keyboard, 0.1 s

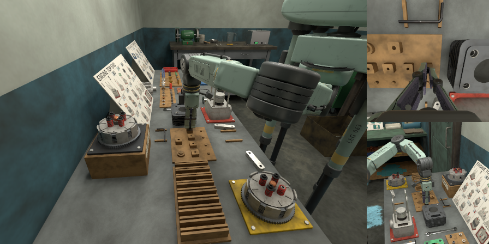R 31 382 632, 0 100 0, -10 0 99, 5. Base. Camera 431, 0 51 86, 100 -1 0

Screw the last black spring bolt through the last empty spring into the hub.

> r8 x5
